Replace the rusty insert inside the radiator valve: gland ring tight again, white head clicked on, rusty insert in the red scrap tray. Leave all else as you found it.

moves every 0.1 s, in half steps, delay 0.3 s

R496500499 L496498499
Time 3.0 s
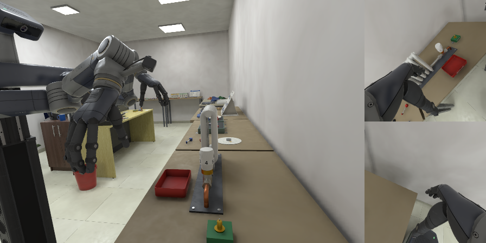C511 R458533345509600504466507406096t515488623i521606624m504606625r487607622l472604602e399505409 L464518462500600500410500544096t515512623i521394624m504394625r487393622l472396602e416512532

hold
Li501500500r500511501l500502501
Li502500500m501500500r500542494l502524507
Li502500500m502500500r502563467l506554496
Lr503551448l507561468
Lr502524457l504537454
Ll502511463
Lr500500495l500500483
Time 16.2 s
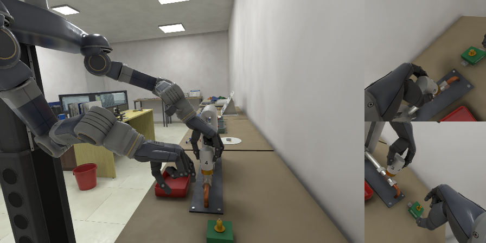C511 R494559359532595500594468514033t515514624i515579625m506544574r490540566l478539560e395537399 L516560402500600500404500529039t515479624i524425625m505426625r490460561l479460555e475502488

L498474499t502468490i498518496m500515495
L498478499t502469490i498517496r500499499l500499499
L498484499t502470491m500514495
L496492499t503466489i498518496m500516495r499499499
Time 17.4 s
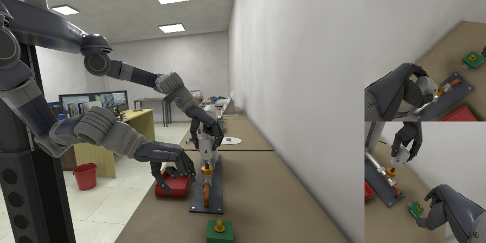C511 R494559359532595500594468514033t515514624i515579625m506544574r490540566l478539560e395537399 L515551403500600500404500529039t515481624i525426625m505427625r490457556l478458551e476498488

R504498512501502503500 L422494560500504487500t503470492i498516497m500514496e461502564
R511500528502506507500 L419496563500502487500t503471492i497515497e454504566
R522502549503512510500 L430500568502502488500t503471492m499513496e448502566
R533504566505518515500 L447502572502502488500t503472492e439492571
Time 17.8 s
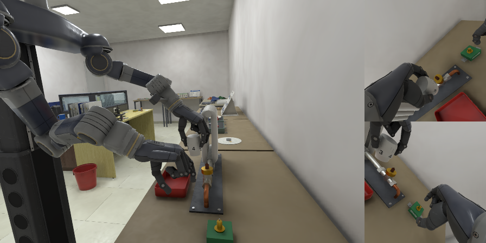C511 R494559359532595500594469514033t515514624i515579625m506544574r490540566l478539560e395537399 L504550412507600500405507531040t515481624i525426625m507427625r490457556l478458551e471499497

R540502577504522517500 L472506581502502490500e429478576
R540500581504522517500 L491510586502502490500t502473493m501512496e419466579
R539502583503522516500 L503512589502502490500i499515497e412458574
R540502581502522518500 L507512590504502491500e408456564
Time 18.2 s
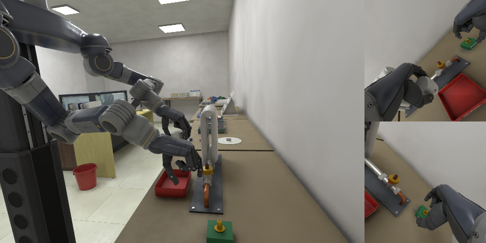C511 R500560371522597500597478503033t515514624i515579625m506544574r490540566l478539560e399529408 L491550428517599500407516532040t516481624i524426626m505427625r490457556l478458551e459499513

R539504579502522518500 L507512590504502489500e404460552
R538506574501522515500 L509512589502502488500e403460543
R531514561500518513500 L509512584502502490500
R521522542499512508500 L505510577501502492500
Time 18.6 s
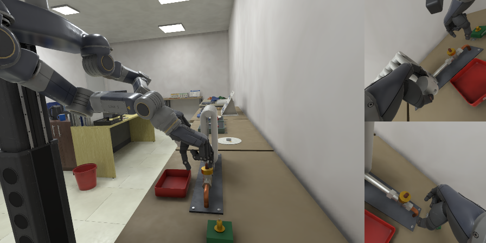C511 R509561390509600500599491485033t515514624i515579625m506544574r490540566l478539560e407510422 L493553449525597502409523534040t516481624i525426626m506427625r490457556l478458551e440491529

R508532520500508504500 L502506556500502494500
R500534504 L502504535501502496500
R497526497500500500500 L501502515501500496500
R497516497
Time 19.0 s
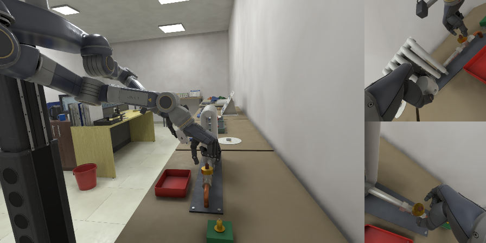C511 R516565403500600500597500474033t515514624i515579625m506544574r490540566l478539560e414501425 L495556467532595502411529535040t516481624i525426626m506427625r490457556l478458551e419484537

hold
hold
R496500499
L496496499
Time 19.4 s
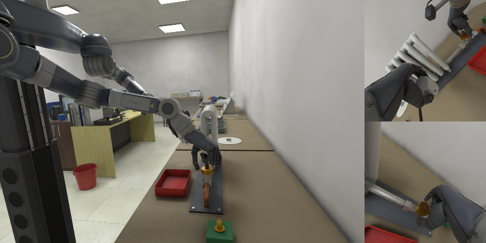C511 R516570403500600500596500473033t515514624i515579625m506544574r490540566l478539560e415504423 L496556470534594502412531536040t516481624i525426626m506427625r490457556l478458551e413484537

hold
hold
R499498497
hold
R497498497t500509500i500492500
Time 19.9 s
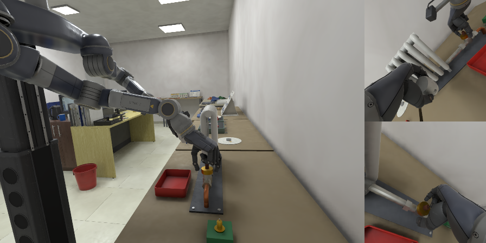C511 R516571403500600500596500473033t515514624i515579625m506544574r490540566l478539560e415504423 L495556470534594502412531536040t516481624i525426626m506427625r490457556l478458551e413484537

R498500495t500505500i501496500
R498502493t501516498i502485498m500500498r500501498l501500498
Rt500504500i500496500m499500500r500501500l501500500
Rt499500500i499501500m500500501r500500501
Rt500513497i501489498m500500499r500500499l500500499
